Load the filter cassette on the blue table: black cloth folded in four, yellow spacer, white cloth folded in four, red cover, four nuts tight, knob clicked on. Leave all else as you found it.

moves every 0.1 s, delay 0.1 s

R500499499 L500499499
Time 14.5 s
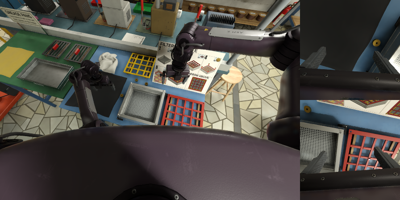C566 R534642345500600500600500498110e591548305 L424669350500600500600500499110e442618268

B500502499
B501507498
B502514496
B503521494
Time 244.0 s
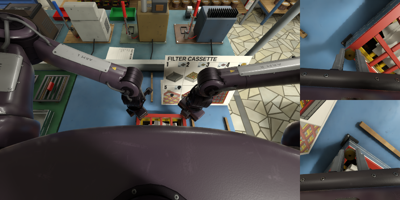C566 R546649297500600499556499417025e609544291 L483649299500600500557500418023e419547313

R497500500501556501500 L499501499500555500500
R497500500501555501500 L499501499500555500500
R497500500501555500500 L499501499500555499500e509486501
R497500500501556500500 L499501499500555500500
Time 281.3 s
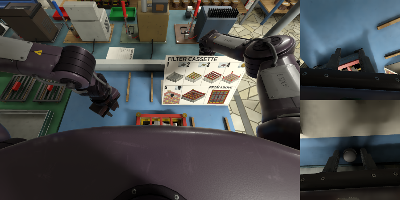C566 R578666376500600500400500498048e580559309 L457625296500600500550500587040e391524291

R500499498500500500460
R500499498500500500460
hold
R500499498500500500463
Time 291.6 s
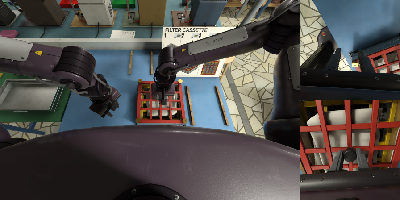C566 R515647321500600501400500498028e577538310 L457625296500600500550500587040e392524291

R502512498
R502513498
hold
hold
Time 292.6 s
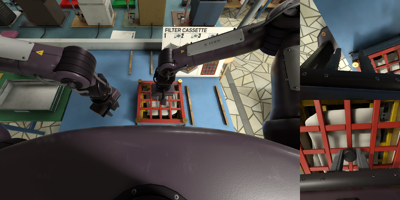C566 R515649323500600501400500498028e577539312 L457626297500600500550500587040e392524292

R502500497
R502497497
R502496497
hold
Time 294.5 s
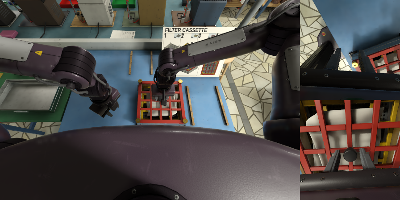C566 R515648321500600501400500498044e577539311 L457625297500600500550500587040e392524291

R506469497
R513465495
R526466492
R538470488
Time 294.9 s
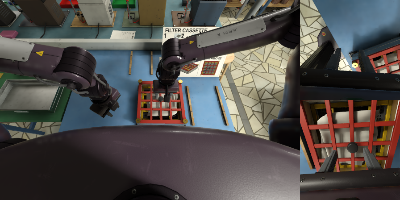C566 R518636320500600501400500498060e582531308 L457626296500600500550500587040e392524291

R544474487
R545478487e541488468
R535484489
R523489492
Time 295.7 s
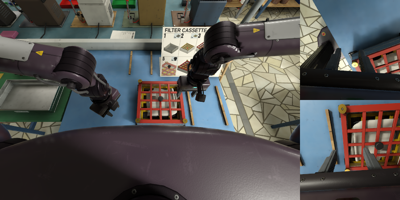C566 R542622313500600501400500498060e606524290 L457626297500600500550500587040e391524291

R500500499
hold
R500500499
hold
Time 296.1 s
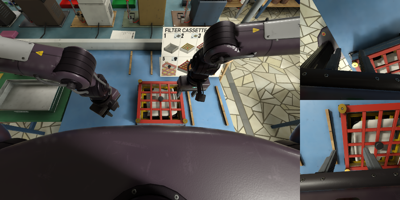C566 R542622313500600501400500498060e606524290 L457626297500600500550500587040e392524291

hold
hold
hold
hold
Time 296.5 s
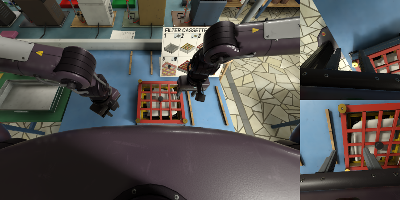C566 R542622314500600500400500498060e606524290 L457626297500600500550500587040e392524291

hold
hold
hold
hold
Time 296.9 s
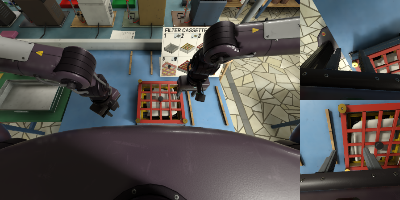C566 R542622314500600500400500498060e606524290 L457626297500600500550500587040e392524291

done
